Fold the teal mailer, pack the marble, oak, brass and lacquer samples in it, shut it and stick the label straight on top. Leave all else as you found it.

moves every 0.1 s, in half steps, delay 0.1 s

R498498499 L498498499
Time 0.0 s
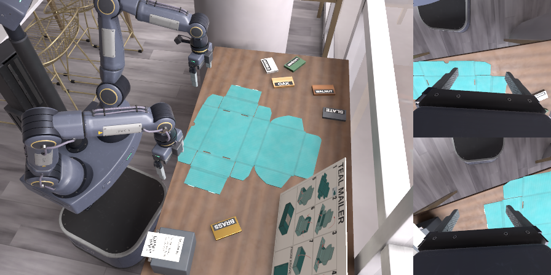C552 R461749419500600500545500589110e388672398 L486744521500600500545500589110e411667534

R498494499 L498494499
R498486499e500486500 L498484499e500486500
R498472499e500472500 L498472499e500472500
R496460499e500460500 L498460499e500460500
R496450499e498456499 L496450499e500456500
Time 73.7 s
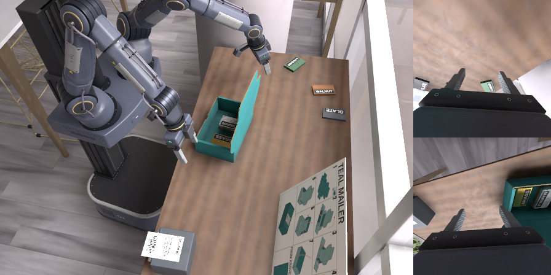C552 R476744428524597491537500593079e415630460 L553754544528595515465495593078e471653521

L587510557501474490500e560568509
L587510557501474490500
L584510558501474490500
L584510558501474490500
L583510556503476490500
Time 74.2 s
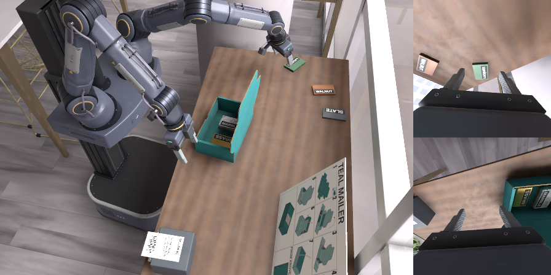C552 R476744428524597491537500593079e415630460 L576757559530592523443498582081e487671525

L573508549502480492500
R498498499 L548506532502486494500
L524502518499492496500
L507498504
hold
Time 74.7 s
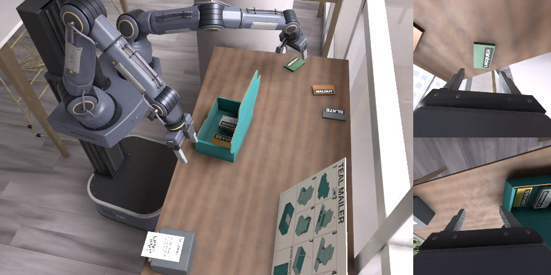C552 R476744428524597491537500593079e415630460 L589759569531591529432500573081e497686535

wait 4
L498496499
hold
L496496499
hold
hold
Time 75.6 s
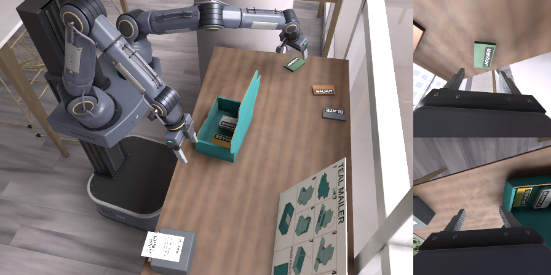C552 R476744428524597491537500593079e415630460 L589759568531591528432500573081e497686535

L505538504
L510574507
L506578508502500501500
L501550503
L496528499
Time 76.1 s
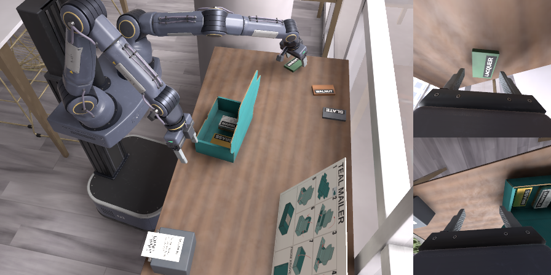C552 R476744428524597491537500593079e415630460 L591772569531591529432499573081e499694537

L497516501
hold
L498502499
hold
L496498499500500500460
L496498499500500500460
L498496499500500500460
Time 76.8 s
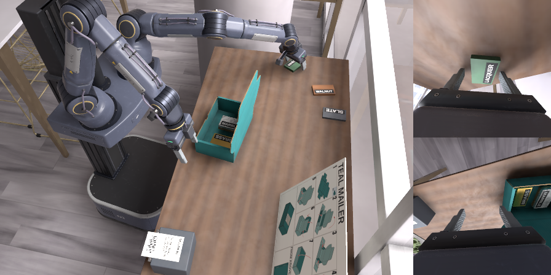C552 R476744428524597491537500593079e415630460 L591775569531590529432500573081e500697537

hold
L497498501500500500460
L497498501500500500460
L497498501500500500490
L498498499500500500490
L498474499500500500490
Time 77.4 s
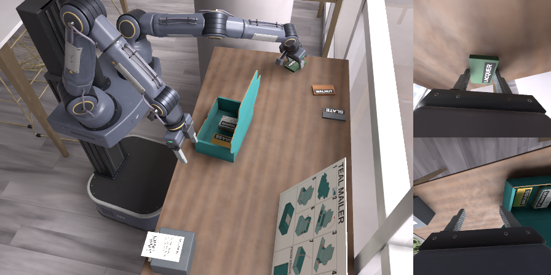C552 R476744428524597491537500593079e415630460 L591775569531591529432499573054e500697537

L498430499
L493396496500502500500e486442491
L484388491500504500500e480434485
L468410475500510500500e467426471
L444440453500518500500e449416450
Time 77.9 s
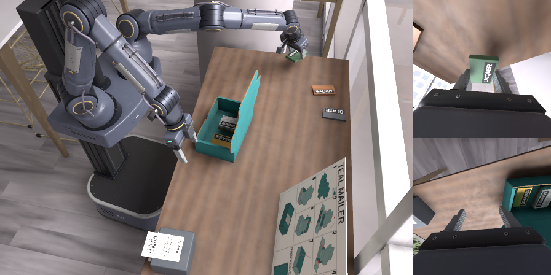C552 R476744428524597491537500593079e415630460 L590758568531591529433500574054e497685535

L424470436500522500500e437418440
L414486428500524500500e432424444
L412494428500526500500e431434453
L412496428500524500500e433440462
L415498431501524503500
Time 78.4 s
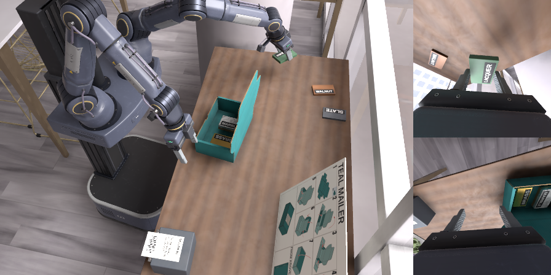C552 R476744428524597491537500593079e415630460 L572749552537590521450500586054e480664522

L414498428501524503500
L412498428500524500500
L415496431500524500500
L416498429499524502500
L414498426499524502500
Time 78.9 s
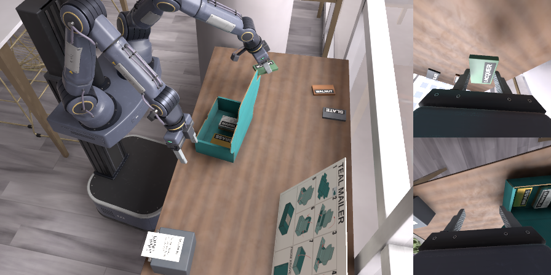C552 R476744428524597491537500593079e415630460 L552749536541590514467500595054e462650516

L416498429500524500500
L417498425500526500500
L423498419500526500500
L434498412499524502500e445496476
L445500404499524502500
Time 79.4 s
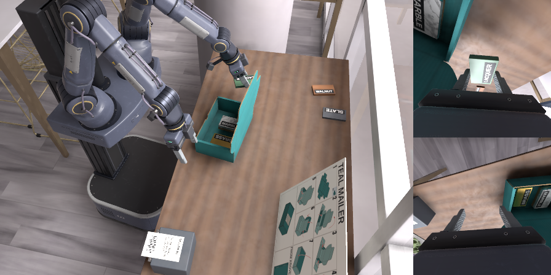C552 R476744428524597491537500593079e415630460 L528749514543590504492500600054e446643514

L452502401500524500500
L454502401500524500500
L453502399500526500500
L455500399498526499500
L455500399498524499500
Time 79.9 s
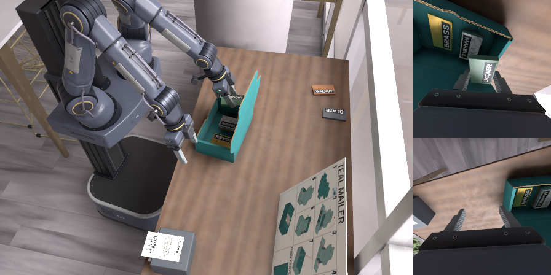C552 R476744428524597491537500593079e415630460 L515749488542591495514499599054e434645506

L456500402499524502500
L458502409500522500500
L468500431498518499500
L479500460498510499500
L490498484499506502500
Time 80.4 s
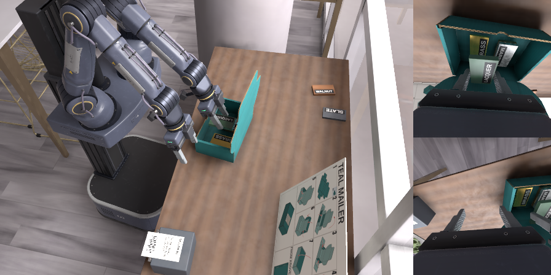C552 R476744427524597491537500593079e415630460 L505750464540591486534499594054e427648501

L497498497500502500500
hold
hold
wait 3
L501500504
hold
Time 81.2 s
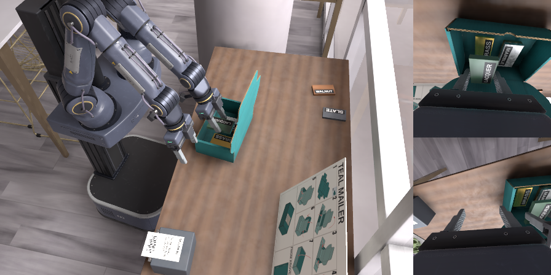C552 R476744428524597491537500593079e415630460 L504750461540591485536499593054e427649501

hold
hold
R515478500500472500497 L502528501
R532456498501442503500 L507560498500502500500
R542448494501430503500e489502455 L509576497
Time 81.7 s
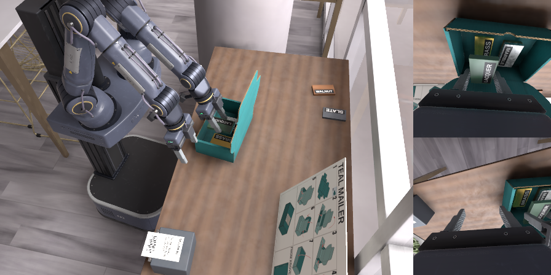C552 R477742428524597493530500595079e414630458 L504752461540591485536500593054e428649500

R541448496501428503500 L509574497497500501500
R540448500501430503500 L504560499
R540446498501428503468 L501548503
R541448496501428503500 L499532502
R539450496503430503500 L497520501500500500514
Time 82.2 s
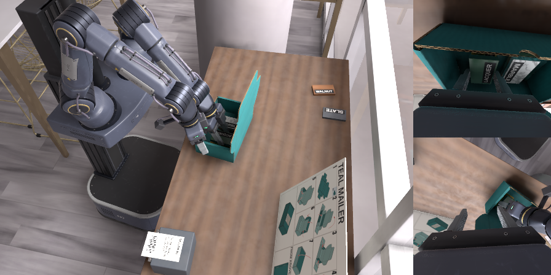C552 R489729426521597509466499594063e414632447 L506770460539591485536500593054e437658494

R543448497503428503500
R544452499502428501500 L499494504
R550464501502430501500 L499456504e482478511
R556476503501434503500 L501412504500502500500e470456528
R561492505501456503500 L505394516500514500500e485436552
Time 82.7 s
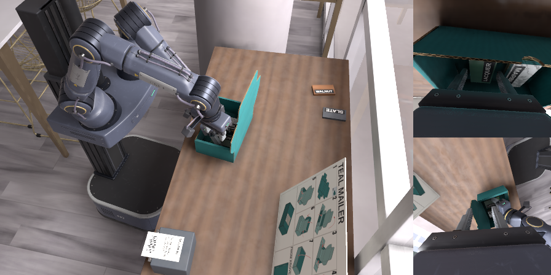C552 R499718425510597520420496560045e425639440 L506771461539591485536500593068e436658494

R558504508500482500500 L513404538503526503497e518430575
R537506508 L524438569505538504500
L533470593507548504500
L538488605507552504500
L540494605506552506488
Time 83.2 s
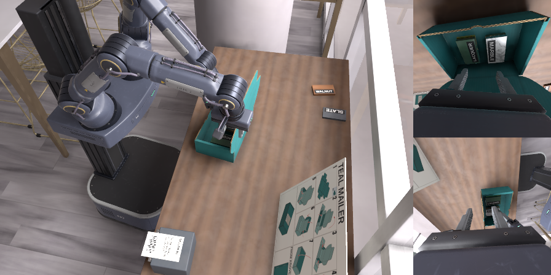C552 R512717426503597523407494536045e437649439 L511750473532592478560498580065e444641515

L540496605506554506500
L539496607506554506495
L538496603505554504500
L541490601505554504497e547512582
L539464582507552504500
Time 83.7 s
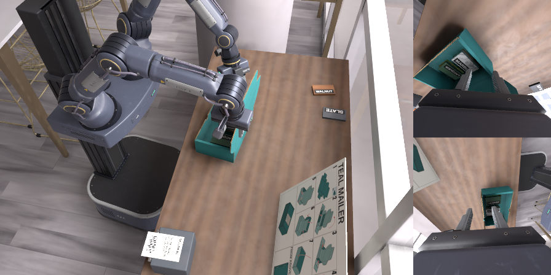C552 R512717426503597522407495537045e436648439 L522749500515595472590498543048e465638546

L536432558507552504500
L530408524507554504500
L527396500507554504500
L524394483506554506500
L527400475506552506500
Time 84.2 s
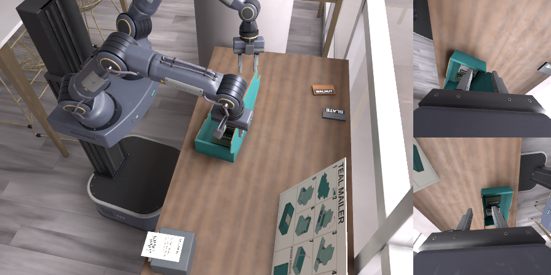C552 R512717426503597522407495537045e436648439 L531731513498597474600501495045e468639557

L538432460505542504500
L546474448504526501500
L536496453502514501500
L517500472502506501500
L504498489
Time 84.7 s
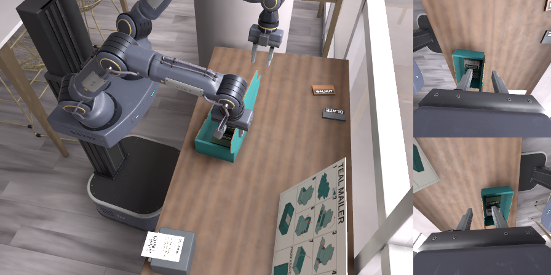C552 R512717426503597522407495537045e436648439 L541717504487597481593505465045e478648548

hold
hold
hold
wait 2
L496500499
hold
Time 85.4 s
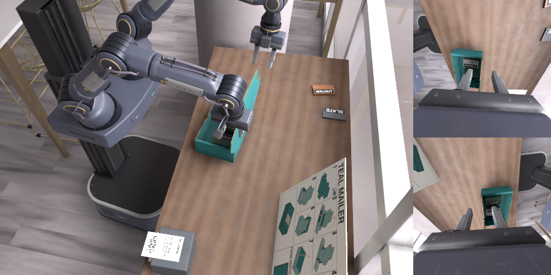C552 R512717426503597522407495537045e436648439 L542717502487597481593505464045e479650547

hold
hold
R494520506499500496500 L490518499497502497500
R489542513499500491500 L482538496496502492500
R491554516e497496510 L483550493
R498548512e512506508 L490546491
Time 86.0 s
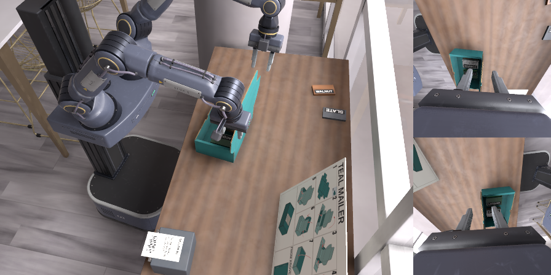C552 R511720427505597522407497537045e435647440 L541720501488597480593504463045e477648548

R503538509e514510502 L496540492
R502524507500500500460 L496526494500500500460
R497510503500500500460 L496510499498500499460
R497502501498500499460 L496502501498500499460
L497500501500500500465
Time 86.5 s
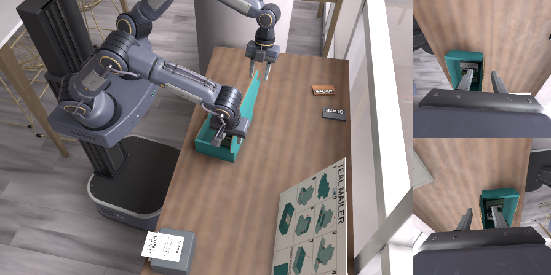C552 R511730429507597522407498537045e436648441 L539730499490597479593502463043e478649547

R497498501500500500463
hold
hold
L497498501
R497498501500504500500 L497498501501496498500
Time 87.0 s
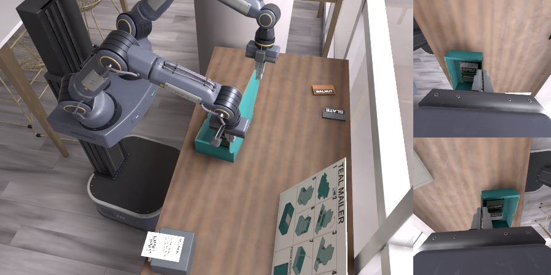C552 R511730429507597522407498537002e436648441 L539730500490597479593502463002e478649547

R492498504500520500500 L491498503501480498500
R485498508500538500500 L482498505500462500500
R479498514498556499500 L475498505502446501500e464470495
R477498518498566499500 L472498503502434501500
R478498522499574502500 L469498498502426501500
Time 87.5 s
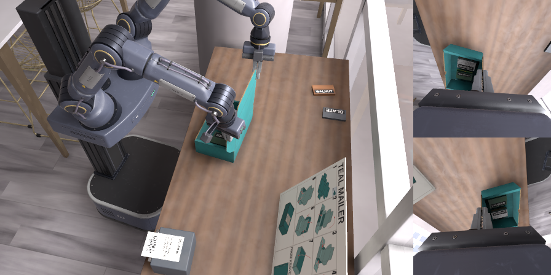C552 R509730430512597519419499558002e432643443 L536730500496597477599501487002e474645548

R481498526499576502500 L468498496502424501500
R483500528498578499500e482476557 L467498492501424498500
R483502532499578496500e481478565 L464500488499424496500
R483504532499574491500 L464502488494428492500
R483506534498572487500 L463504486490428491500
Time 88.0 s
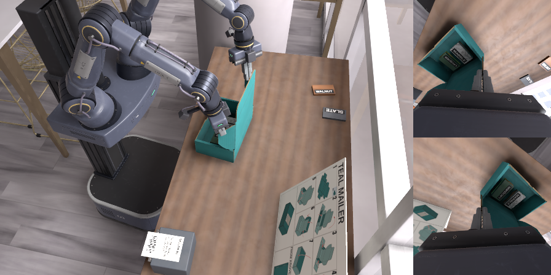C552 R504730437523597505474501597002e425636456 L529730499513597480585499553002e460636544

R485508533499570483500 L463506484489430488500
R485510533500566481500 L465508485487434487500
R486512529500558479500 L469510486486442485500e437494448
R485514527499548477500 L470514490482454484500e439498449
R481520521497530472500 L470518497482472477500e445500463
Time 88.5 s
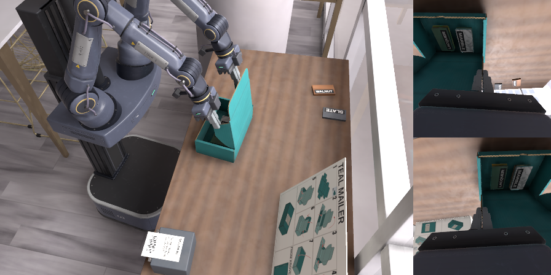C552 R500732445536592486535501594002e419632476 L520732496536592485539500592002e443631534

R474524517492514466500 L469524505484486472500
R473528512490502467500 L470528509485496468500
R471530512489500469500 L472530510487500469500
R476528509490500474500 L476528509490500474500
R481522507492500479500 L481522507492500480500
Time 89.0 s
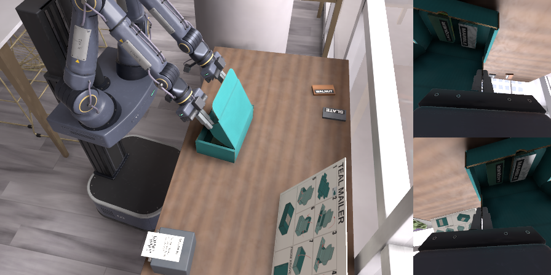C552 R494738449560575473546494588002e415632485 L513738497562575478527506596002e430632525

R488516505495500488500 L488514505495500488500
R492508504499500496500 L493508502497500495500
hold
L496502501
R497502501501500503500
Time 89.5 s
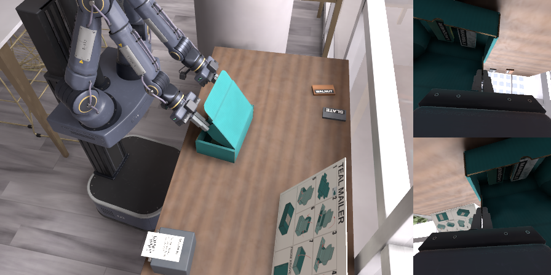C552 R492741450569566470546493589002e418634486 L511741497571566475527507596002e429635519

hold
hold
R497502501501500503516
hold
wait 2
R494492504
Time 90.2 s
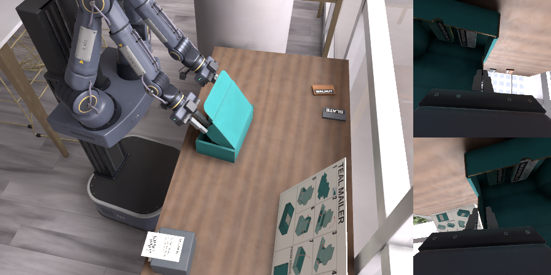C552 R492742450568567470546493589018e418634486 L510741497571566475527507596002e429635519

R467466512
R438440522499500502518
R427426531503496511500
R440424535504492520540
R480418538506490527500
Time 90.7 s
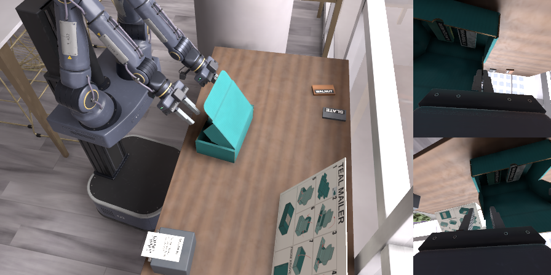C552 R482732454566569471545494589036e399629490 L510741497571566475527507596002e429635519

R524410537505490529540
R556410528505492529500
R572422519505492529500
R572470506503494518500
R566516496
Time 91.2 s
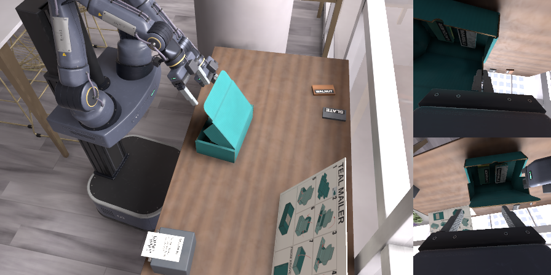C552 R490709462547586481537500593090e391630497 L510741497571566475527507596002e429635519

R544534495
R518530497500500500500
R492522506
R476520509
R471520512
